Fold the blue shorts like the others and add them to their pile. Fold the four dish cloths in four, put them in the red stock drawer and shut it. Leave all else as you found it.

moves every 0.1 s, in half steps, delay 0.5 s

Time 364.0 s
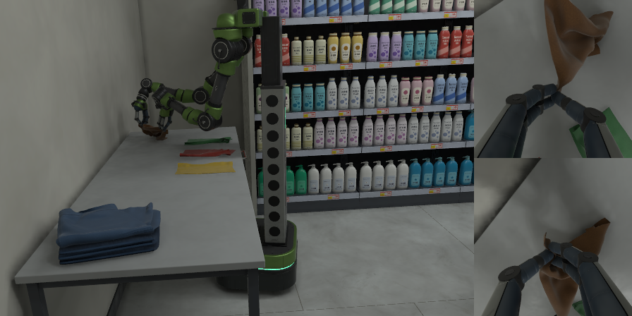C518 R348641881500600500559500581000t500492644i512502646m488503646e443601884 L387643852471593521560500580000t500506644i512497646m488497647e462619782

hold
R502496499 L504496499
R502488499e496488499 L502490499e498490501
R502478499e496478499 L502478499e498480501
R501464497e497464499 L502466499e498466501
R501454497e497454499 L502454499e498454501
R501442497e496446499 L502442499e496448501
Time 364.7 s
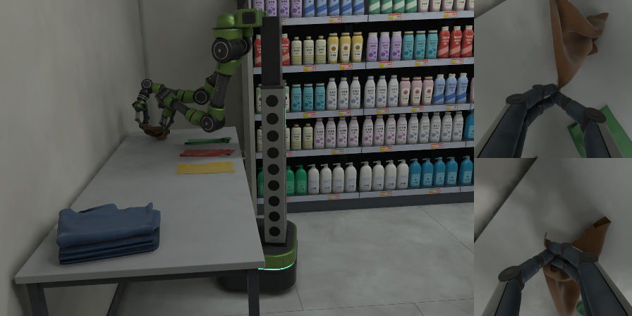C518 R349642881500600500559500580000t500492644i512502646m488503646e444601884 L388642851470593523560500580000t500506644i512497646m488497647e464620782

R502434499e496442499 L501434497e494444502
R502434499e496442499 L501434497e494444502
R502438499e496442501 L501438497e496444501
R502442499e496442501 L502444499e496444501
R502442499e498442501 L502444499e498444501
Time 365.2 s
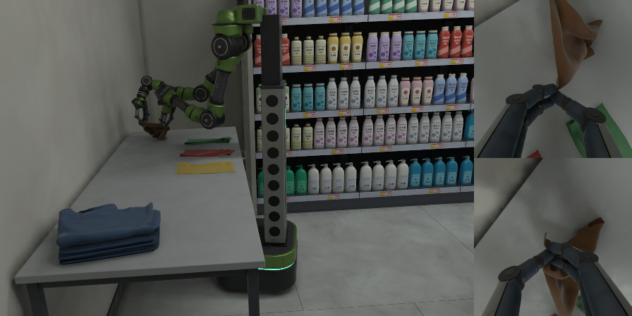C518 R348635881500600500559500580000t500492644i512502646m488503646e443595884 L388635851470593523560500580000t500506644i512497646m488497647e464613782

R502446499e498442501 L502446499e498444501
R502444499e498442501 L504444499e498444501
R504446499e498444501 L504446499e498444501
R504444499e497442499 L504444499e498444501
R502442499e497442499 L502442499e496444501
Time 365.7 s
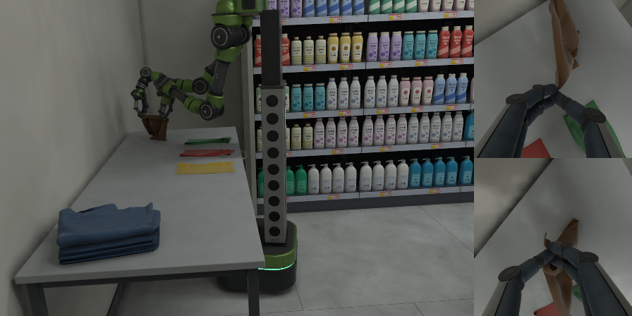C518 R348622881500600500559500581000t500492644i512502646m488503646e443583884 L388623851470593523560500580000t500506644i512497646m488497647e463602782

R502444499e496442499 L502444499e496444501
R501444497e496442499 L502444499e496444501
R501444497e497442499 L502444499e496444501
R501444497e497442499 L502444499e498444501
R502444499e498442501 L501446497e498444501
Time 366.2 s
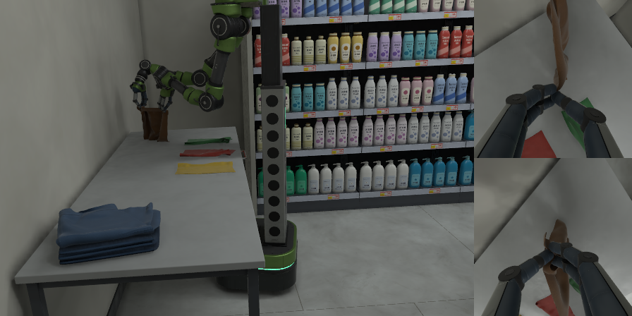C518 R349611881500600500559500580000t500492644i512502646m488503646e443572884 L388611851470593523560500580000t500506644i512497646m488497647e463591782

R502444499e498442501 L501446497e498444501
R504442499e498442501 L501444497e498444501
R504444499e498442501 L504444499e496444501
R504442499e498442501 L504442499e496444501
R502448499e498442501 L504448499e498444501
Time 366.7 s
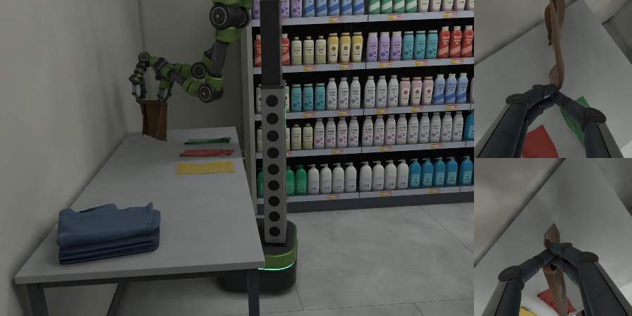C518 R348600881500600500559500580000t500492644i512502646m488503646e443561884 L388600851470593523560500580000t500506644i512497646m488497647e463580782

R502454499e498442501 L502456499e500444500
R502466499e498454501 L502468499e500456500
L502480499
hold
hold
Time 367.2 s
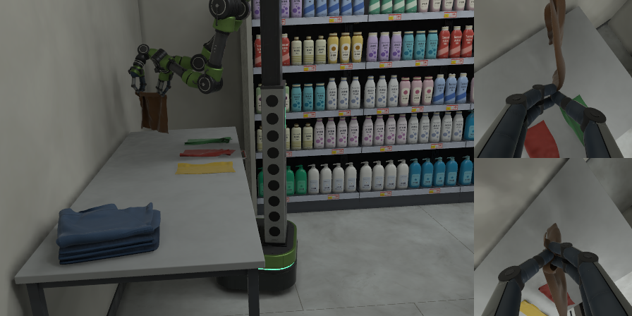C518 R349588881500600500559500580000t500492644i512502646m488503646e443550884 L388589851470593523560500580000t500506644i512497646m488497647e463568782

hold
hold
hold
hold
hold
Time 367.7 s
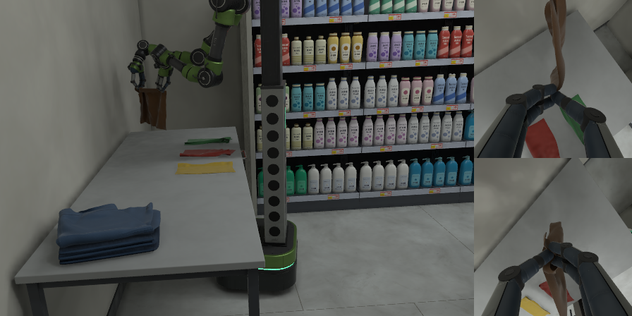C518 R349585881500600500559500580000t500492644i512502646m488503646e444544884 L388585851470593523560500580000t500506644i512497646m488497647e464563782

hold
hold
R501498497 L501498497
R501498491 L501498491
R501498483 L503498482503500501500
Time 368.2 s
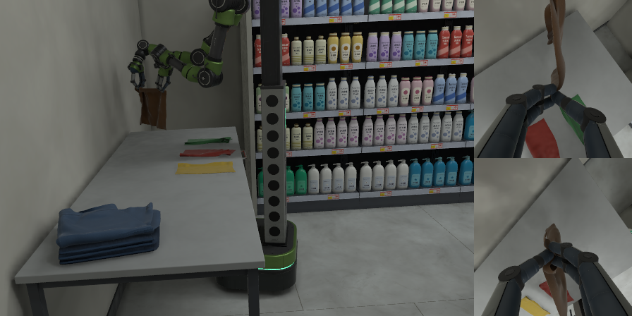C518 R348584881500600500559500580000t500492644i512502646m488503646e444544884 L388585851470593523560500580000t500506644i512497646m488497647e464563782

R499498471 L503498470503498503500
R497498459503500501500 L501498458504498507500
R493498448 L499500446505498509500
R492498437501498502500 L497498435508498510500
R490498425501498502500 L497500423508498510500
